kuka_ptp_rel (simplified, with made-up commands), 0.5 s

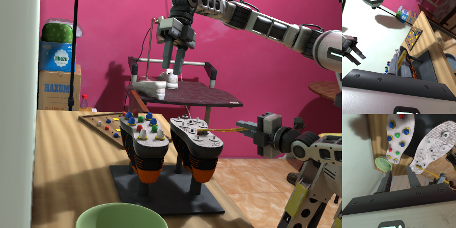R joints 104 16 -94 55 -66 72 -86, 604 -31 1136, 18 43 -88, -79 -47 -39, 40. L joints 46 58 -84 120 -109 -10 -97, 397 31 992, 45 -89 -8, -19 -1 -98, 8. Torso joints 460. Base. Camera 920 1096 1350, -27 -92 -28, -96 24 12

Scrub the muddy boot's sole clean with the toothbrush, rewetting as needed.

R: PTP_REL {A1 0.01, A2 -0.03, A3 0.03, A4 -0.12, A5 0.04, A6 0.07, A7 -0.08}
L: PTP_REL {A1 -6.87, A2 1.22, A3 5.72, A4 3.09, A5 -0.30, A6 2.07, A7 -2.73}
L: GRIP(0.1)
